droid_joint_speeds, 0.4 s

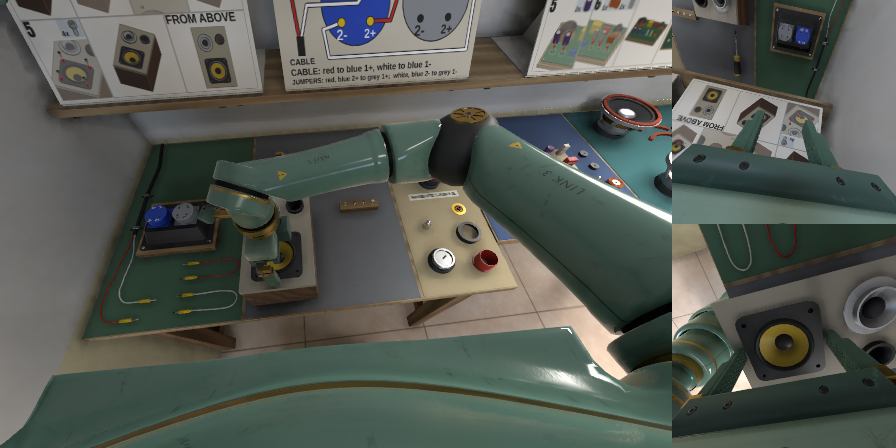R joints 81 -5 -98 90 -136 100 -25, 346 101 123, 0 0 -100, 100 3 0, 110. L joints 120 -5 87 56 -45 -130 -3, 578 422 473, 23 -11 -97, 3 99 -11, 53. Torso joints 358. Base. Head -5 59. Camera 126 -5 596, 51 -4 -86, -9 -100 0

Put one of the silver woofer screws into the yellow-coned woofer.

[0.10, 0.00, 0.03, 0.05, 0.05, 0.07, -0.02, 0.36, 0.00, 0.00, 0.00, 0.00, 0.00, 0.00, 0.00, 0.51, 0.000, 0.000, 0.000, 0.000, 0.00, 0.00]
